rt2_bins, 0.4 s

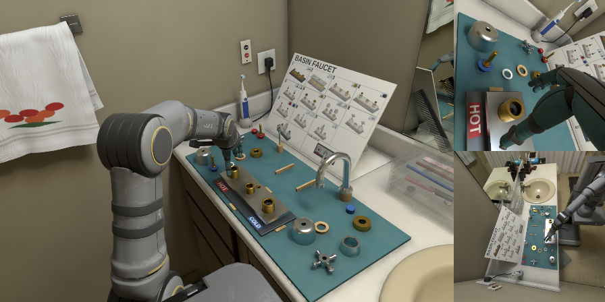R 403 -349 84, 0 -1 -100, 70 -71 1, 81, tips 13 -9 104, 19 87 105, 5 86 106. Base. Camera -302 -14 630, 77 -35 -54, -47 -87 -11

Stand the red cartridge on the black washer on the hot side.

0 132 122 135 124 125 126 15 128 136 128 128 121 129 128 123 128 128 128 128
